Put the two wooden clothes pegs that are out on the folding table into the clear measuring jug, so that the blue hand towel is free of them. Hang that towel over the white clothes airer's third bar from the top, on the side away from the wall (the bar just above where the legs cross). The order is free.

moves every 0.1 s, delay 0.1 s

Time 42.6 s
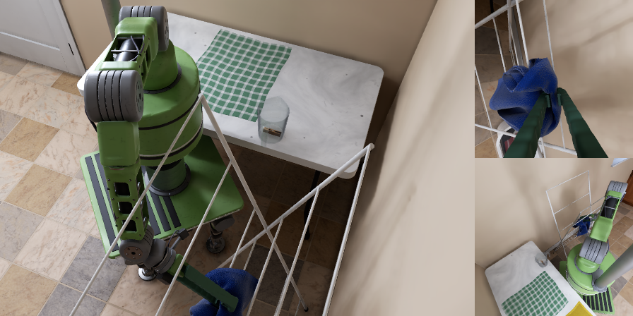C555 R496807343570566472562425476015e437665408

hold
hold
hold
hold
hold
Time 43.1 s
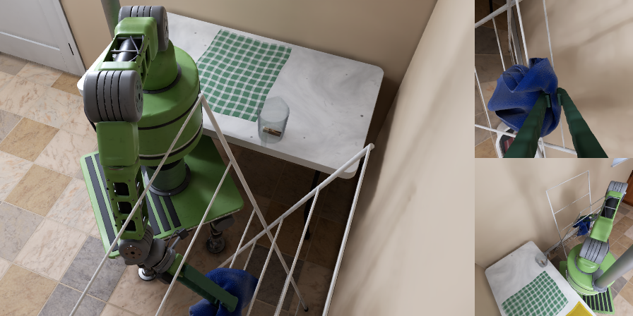C555 R496807344570566472561425476015e437666408

hold
hold
hold
hold
hold
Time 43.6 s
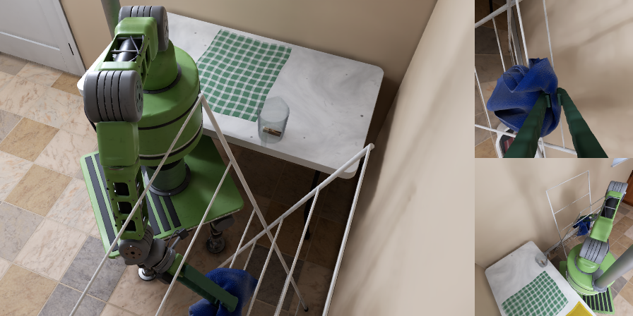C555 R496807344570566472561425476015e437666408

hold
hold
hold
hold
hold
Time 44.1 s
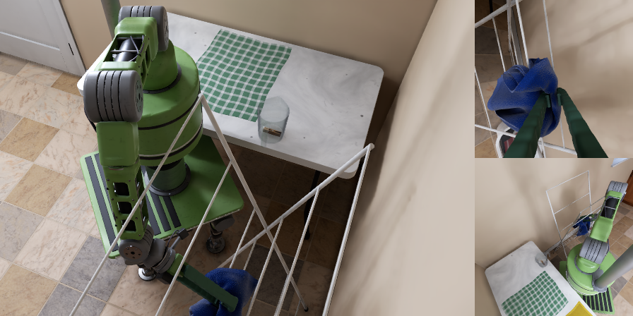C555 R496807344570566472561425476015e437666408

hold
hold
hold
hold
hold
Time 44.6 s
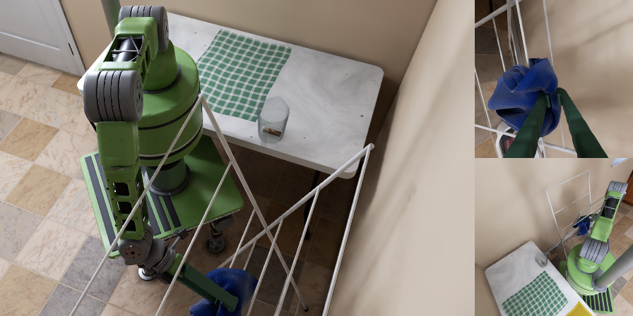C555 R496807344570566472561425476015e437666408

hold
hold
hold
hold
hold
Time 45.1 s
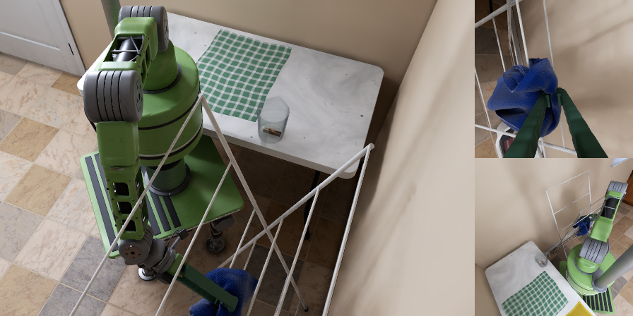C555 R496807344570566472561425476015e437666408

hold
hold
hold
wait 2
R501499499499500498510
R501498499499500497517
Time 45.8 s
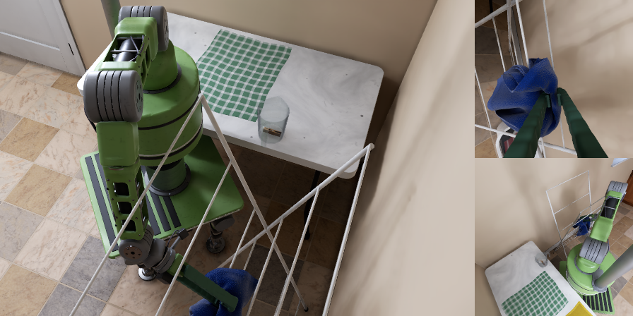C555 R496807343570566472561425476015e437666408

R500497500499500497500
R501496500499500497526
R501497500499500497500
R500497500499500497524
R500497500499500497500
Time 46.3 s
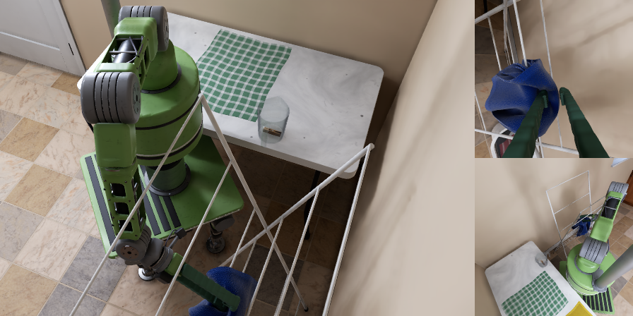C555 R496805343573562471557421477037e436666408

R500498500499500497500
hold
hold
hold
R501496500499500498500
